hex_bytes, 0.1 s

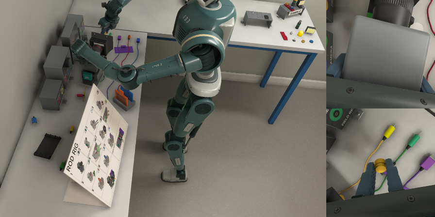R -225 1138 1474, -32 93 18, 66 7 75, 19. L -263 1124 1184, 10 89 45, 98 0 -21, 82. Base. Camera 1226, 8 77 63, 100 -10 0

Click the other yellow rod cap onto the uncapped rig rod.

7E17EF8108BB8976BEFD48008008008008008005FA800800800
